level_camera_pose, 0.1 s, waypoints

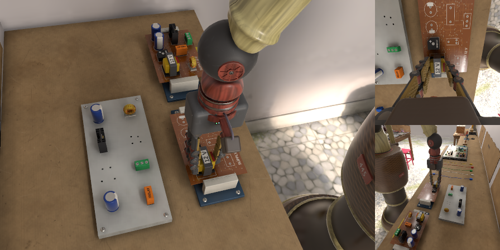R 74 601 369, -1 100 0, 96 0 26, 36. Camera 676, 5 80 60, 100 -7 0
R519650342499600500596500526036

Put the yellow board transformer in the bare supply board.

R519650342499600500597501526046
